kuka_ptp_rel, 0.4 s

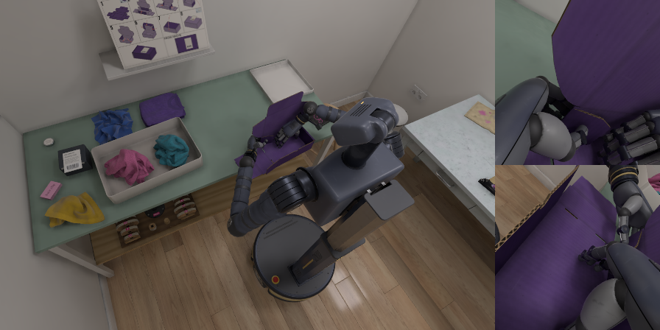R joints 41 41 -56 96 86 -68 -58, 463 -119 814, 1 2 -100, -8 100 2, 96, tips 16 -11 122, 21 107 124, 4 111 124, -13 107 122, -28 104 102. L joints 9 26 -35 101 55 -21 48, 507 7 850, 8 -93 -35, -100 -8 0, 8, tips 16 -40 120, 21 -62 123, 4 -65 124, -13 -64 122, -27 -66 109. Torso joints 704. Base. Camera -191 564 2001, 44 -29 -85, -47 -88 6

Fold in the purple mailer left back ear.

R: PTP_REL {A1 -0.05, A2 0.09, A3 0.08, A4 -0.10, A5 0.17, A6 0.01, A7 -0.23}
R: GRIP(84.9)
R: SET_index({index_x 0.0, index_y -1.0, index_z 0.7})
R: SET_middle({middle_x 0.4, middle_y -2.6, middle_z -0.4})
L: PTP_REL {A1 0.80, A2 9.59, A3 -2.73, A4 1.29, A5 12.31, A6 5.16, A7 -5.10}
L: GRIP(20.4)
L: SET_thumb({thumb_x -1.0, thumb_y 9.0, thumb_z 1.9})
L: SET_index({index_x 0.1, index_y -5.8, index_z 0.5})
L: SET_middle({middle_x 0.0, middle_y -2.8, middle_z 0.0})
L: SET_ring({ring_x 0.0, ring_y -4.8, ring_z 0.0})
L: SET_little({little_x 0.1, little_y -5.8, little_z 0.0})
